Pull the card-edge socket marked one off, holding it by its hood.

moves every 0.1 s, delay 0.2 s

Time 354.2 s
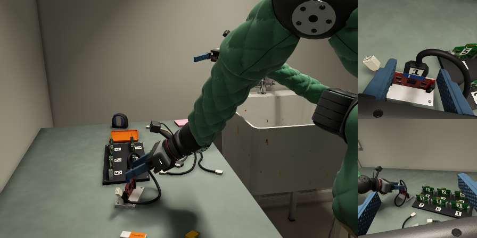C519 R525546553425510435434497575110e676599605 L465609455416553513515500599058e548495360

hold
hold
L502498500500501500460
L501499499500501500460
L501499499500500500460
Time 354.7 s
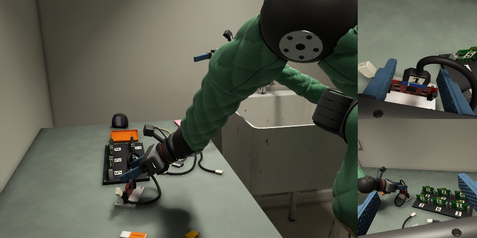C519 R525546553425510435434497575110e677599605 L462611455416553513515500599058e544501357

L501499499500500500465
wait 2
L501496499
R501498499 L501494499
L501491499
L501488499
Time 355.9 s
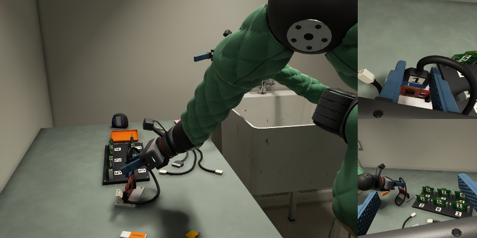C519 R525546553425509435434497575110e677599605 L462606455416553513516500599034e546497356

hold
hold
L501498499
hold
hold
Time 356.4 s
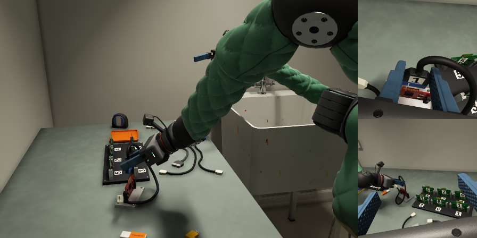C519 R525546553425510435434497575110e676599605 L462604455416553513516500599034e547496356

hold
L501498500
hold
hold
hold
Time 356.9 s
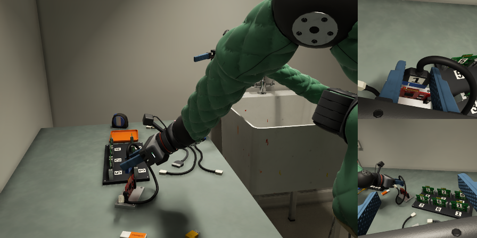C519 R525546553425510435434497575110e677599605 L462603455416553513516500599034e547496356

hold
hold
L505499499499500498500
L508500498499501496500
L513500497498502492500
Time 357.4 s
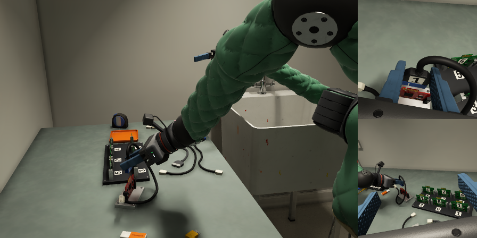C519 R525546553425510435434497575110e677599605 L462603455416553513516500599034e547496356

L518502495497502489500
L521503495496502486500
L523504494496503485500
L523505494496503484500
L522506494496503484500e506493503
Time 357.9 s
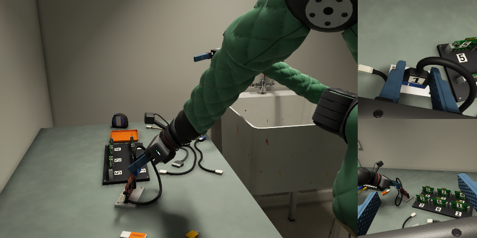C519 R525546553425510435434497575110e677599605 L469605454426566513519502598034e552490356

L520510495496503483500e499502501
L518514496497504484500e491512496
L515520496497504484500e483522492
L512524496496503484500
L511527497496503484500
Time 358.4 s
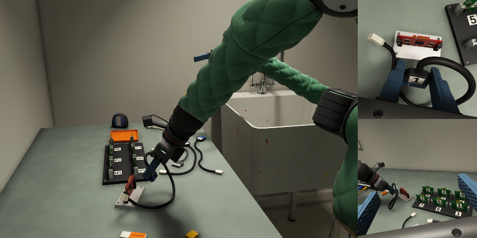C519 R525546553425510435434497575110e676599605 L479610451449586511525502597034e554487355

L510527498496503485500e476537495
L508524498497503487500e480532499
L506518499498502491500e484527501
L505513499499501495500e488520502
L503510499
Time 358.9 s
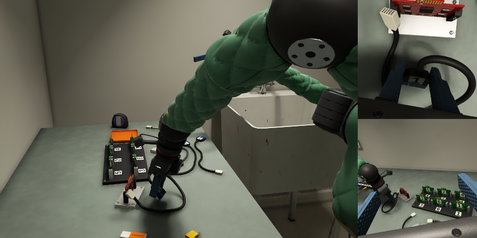C519 R525546553425510435434497575110e676599605 L484623450473596508531501595034e544503350

L501504499
hold
hold
L501499500
hold
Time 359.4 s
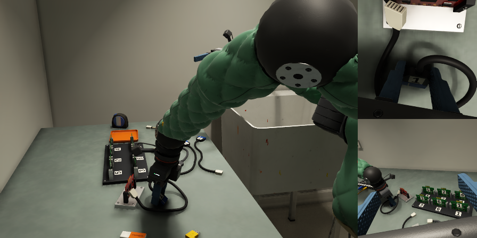C519 R525546553425510435434497575110e677599605 L485629450480598507532500595034e541507349

hold
L501499499500500500516
hold
hold
hold
L502495500
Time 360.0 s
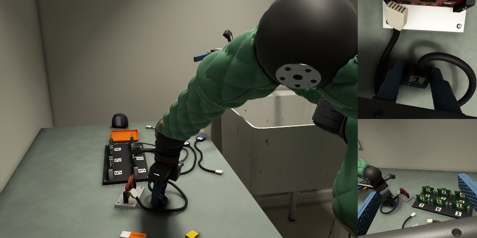C519 R525546553425510435434497575110e677599605 L485629450481598507532500595049e541507349

L504488499
L506478498500499502540e507488500
L508467497501498506540e515475500
L509465498503498510539e520468503
L508472498504497514500
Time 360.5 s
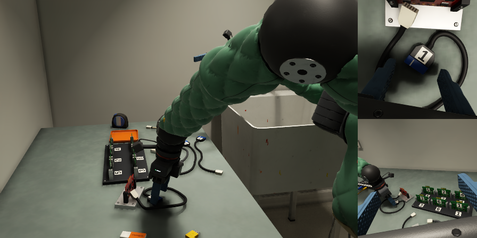C519 R525546553425510435434497575110e677599605 L486627450480598507532500595060e543504348

L507479498504495517500
L507481499504495518500
L507480499504495518500
L508480499505495518500
L507481497505495517500
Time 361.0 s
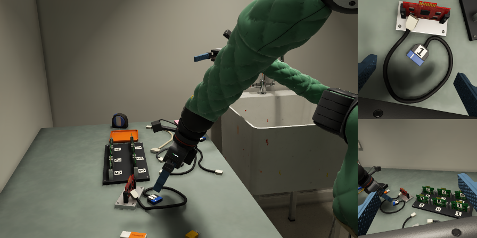C519 R525546553425509435434497575110e676599605 L490612449454588510525502597110e557484354

L507482497504496516500
L505484498503496514500
L504488500502497510500
L503493500502499505500
L502496500501500502500
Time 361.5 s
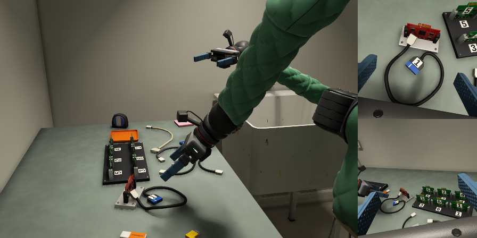C519 R525546553425510435434497575110e676599605 L493603448431572511517501599110e565475358

hold
hold
hold
hold
hold
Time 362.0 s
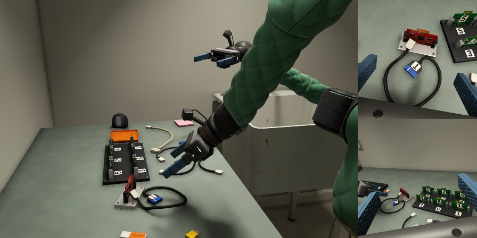C519 R525546553425510435434497575110e676599605 L493601449426567512515500599110e565476357

hold
hold
hold
hold
hold
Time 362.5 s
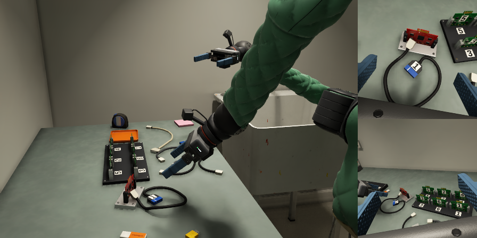C519 R525546553425510435434497575110e676599605 L493601449426567511515500599110e565476357

done
